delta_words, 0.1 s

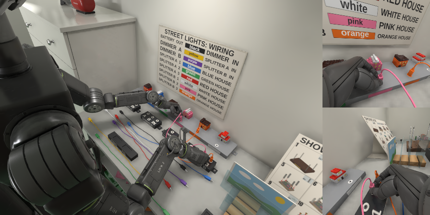R 225 651 498, 49 66 58, 76 0 -65, 0, tips 14 30 105, 14 48 106, 6 38 52, -8 36 47, -19 35 43. L 135 655 749, 51 67 -54, -72 -1 -69, 0, tips 14 -32 104, 14 -50 105, 6 -38 53, -9 -37 47, -19 -35 43. Base. Camera 701, 3 62 79, 100 -5 0

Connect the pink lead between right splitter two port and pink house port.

R down 9 away 1 tipleft 1 close 1t504532483i506469481m500500500r500500500l500500500 L down 8 near 2 tipleft 1t503471484i506529484m500500500r500500500l500500500 B500500500
